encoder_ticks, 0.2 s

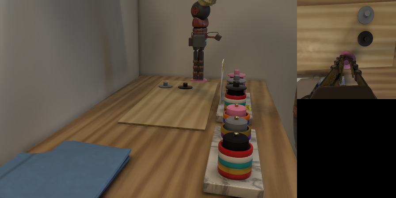R joints 36 29 35 80 -1 36 -29, 528 -358 96, -1 -1 -100, -10 -100 1, 20. Torso joints 316. Base. Camera 506 1030 372, 17 -95 -27, -98 -18 -1
2453,2381,2441,2953,2040,2462,1713,20,316,0,0,2048

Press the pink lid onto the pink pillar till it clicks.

2391,2343,2452,2991,2049,2453,1767,10,317,0,0,2048
